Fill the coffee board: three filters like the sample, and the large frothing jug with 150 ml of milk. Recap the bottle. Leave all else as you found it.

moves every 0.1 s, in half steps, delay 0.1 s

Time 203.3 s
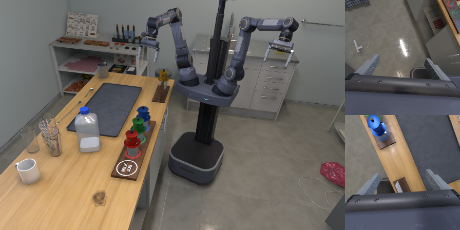C535 R471665640485594469411500545110e513611727 L659637588471583452415501553110e636608677

B472482518
B478487513
B485491509
B492495505
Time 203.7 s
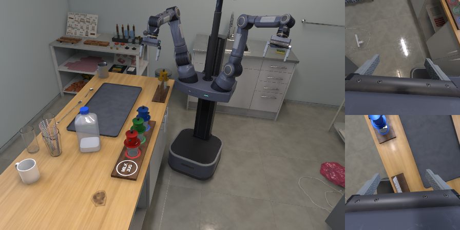C535 R473665647486594468409500541110e510611737 L663637605473583451413501549110e635608695

hold
hold
hold
hold
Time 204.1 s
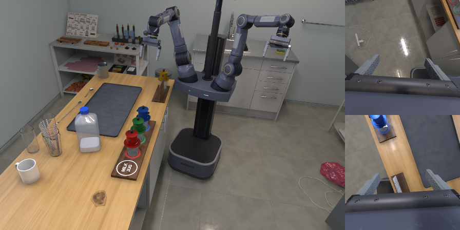C535 R473665647486594468408500540110e510611739 L663637606473583451412500548110e635608697

hold
R488504513500502500494
R475512527
R452524549498506500500
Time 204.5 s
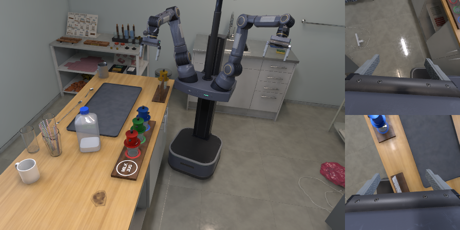C535 R471665649486594469409500541110e510611739 L663637606473583451412500548110e635608697

R434532565498508502500
R423538575498510502500
R420538579500510502500
R418540579500512502500
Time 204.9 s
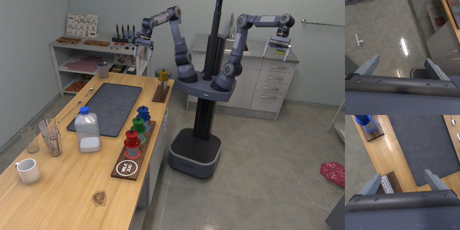C535 R458672662484593468411500546104e512612744 L663637606473583451412500548110e635608697

R420538577500512502500
R420538577498510502500
R420538577498510502500
R420538577500510502500
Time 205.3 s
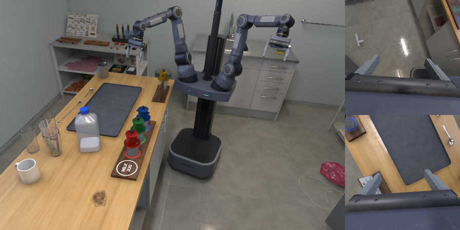C535 R441681678481593468415500552104e513611744 L663637606473583451412500548110e635608697

R418540577500510502500
R420540577500510502500
R418540579498512502500
R420538577498510502500
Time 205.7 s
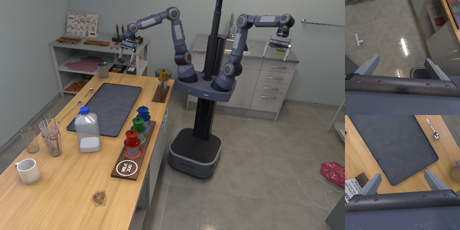C535 R424689693478593469419500558104e509611736 L663637606473583451412500548110e635608697

R420538577500510502500
R420540579500510502500
R420540577500510504500
R420538577498510504500
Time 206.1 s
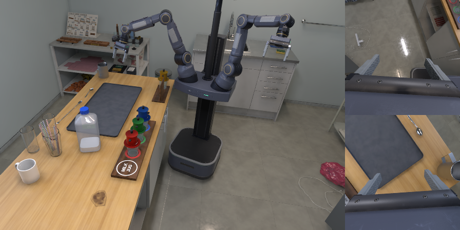C535 R408697709475592470423500564104e497615724 L663637606473583451412500548110e635608697

R420538577498512502500
R422538577498512502500
R422538577500510502500
R420538579500510502500
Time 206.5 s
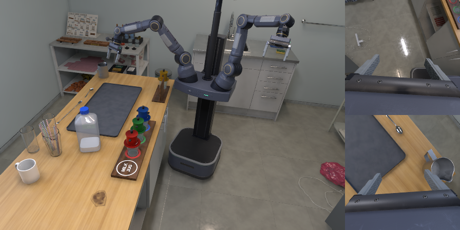C535 R391705725472591471428500570104e481626720 L663637606473583451412500548110e635608697

R421538575498510502500
R423538575498510504500
R429534570500510504500
R447526554500508502500
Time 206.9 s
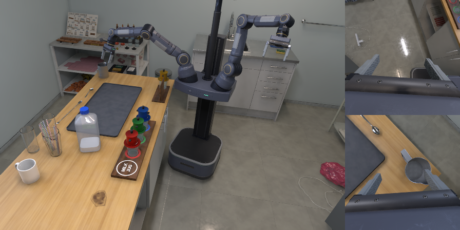C535 R374714741469591472433500574104e465644726 L663637606473583451412500548110e635608697

R463516536500506502500
R484506516
hold
R502496500
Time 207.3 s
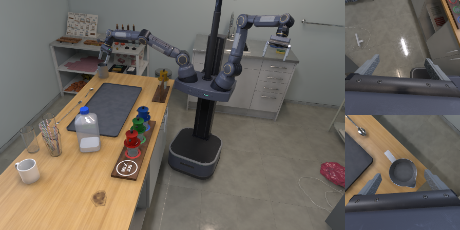C535 R368718748468591473435500576104e458656733 L663637606474583451412501548110e635608697

hold
hold
hold
hold
R502494498
